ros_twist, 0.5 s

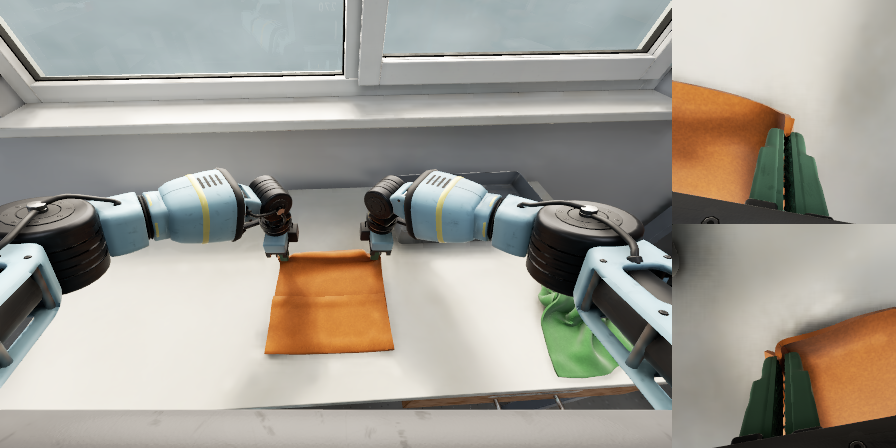R 575 -102 795, 2 1 -100, -100 -1 -2, 4. L 563 135 808, 5 1 -100, 100 0 5, 4. Base. Head 0 48. Camera 156 0 1380, 67 0 -74, 0 -100 0

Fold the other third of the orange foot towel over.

right_twist: {linear: {x: -0.069, y: -0.001, z: 0.098}, angular: {x: 0.00, y: -0.22, z: 0.00}}
right_gripper: {position: 0.000}
left_twist: {linear: {x: -0.085, y: 0.000, z: 0.085}, angular: {x: -0.01, y: -0.25, z: 0.00}}
left_gripper: {position: 0.000}
cmd_vel: {linear: {x: 0.000, y: 0.000}, angular: {z: 0.000}}
head: {pan: 0.00, tilt: 0.00}
